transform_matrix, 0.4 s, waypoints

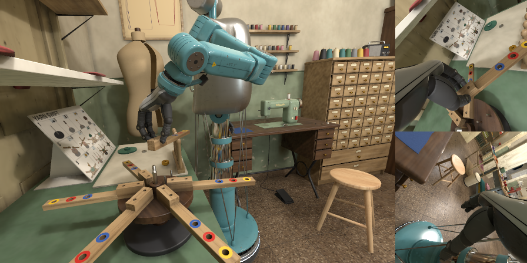R 2 -254 0, 3 28 -96, -100 -4 -4, 96, tips 15 -12 123, 21 106 124, 4 106 125. L 99 609 203, 2 0 -100, -99 17 -2, 16, tips 16 -33 123, 23 -65 125, 6 -65 125. Base. Camera -113 1040 329, 23 -95 -24, -97 -22 -5
right matrix: 0.046 -0.999 0.026 0.002 -0.959 -0.037 0.282 -0.254 -0.281 -0.038 -0.959 0.000; gripper: 0.096; thumb: 0.015 -0.012 0.123; index: 0.021 0.106 0.124; middle: 0.004 0.106 0.125
left matrix: -0.170 -0.985 0.019 0.099 -0.985 0.170 -0.001 0.609 -0.002 -0.019 -1.000 0.203; gripper: 0.016; thumb: 0.016 -0.033 0.123; index: 0.023 -0.065 0.125; middle: 0.006 -0.065 0.125
base: 0.000 0.000 0.000

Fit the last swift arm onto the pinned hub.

left matrix: -0.161 -0.987 0.019 0.069 -0.987 0.161 -0.001 0.636 -0.002 -0.019 -1.000 0.161; gripper: 0.002; thumb: 0.017 -0.053 0.116; index: 0.022 -0.053 0.121; middle: 0.006 -0.055 0.121
base: -0.001 0.000 0.000
